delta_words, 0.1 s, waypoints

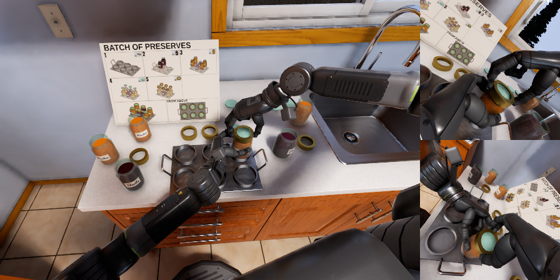R 104 456 415, 1 100 0, -98 1 20, 54, tips 14 10 124, 24 80 125, 6 80 125, -10 43 56, -22 42 51. L 100 499 413, 84 27 46, 48 0 -88, 59, tips 15 -9 124, 24 -83 125, 6 -83 126, -10 -43 56, -22 -42 51. Base. Head -20 50. Camera 568, 0 76 65, 100 0 0

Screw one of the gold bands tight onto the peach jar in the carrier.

R left 1 near 1 cw 27 close 14t503535493i498483497m500484495r500500500l500500500 L right 0 tipaway 0 close 14t502465493i499519497m499517497r501501501l501501501 B500500500 E501500
